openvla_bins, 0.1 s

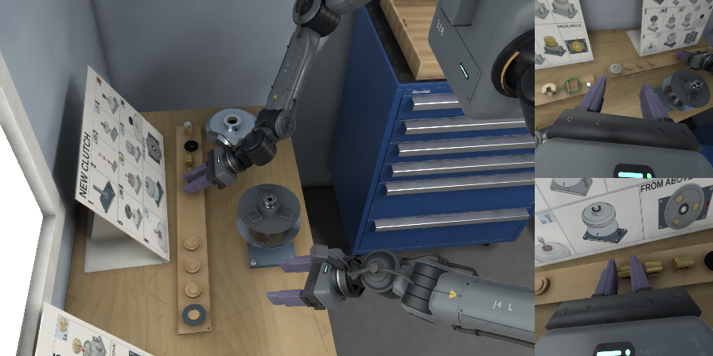R -198 13 1366, -85 41 33, -11 -75 65, 25. L 26 190 978, -80 17 58, 31 -70 64, 60. Base. Camera 1073, 3 -66 -75

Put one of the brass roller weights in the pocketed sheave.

129 125 123 128 127 128 51 128 128 128 128 128 128 163 128 128 128
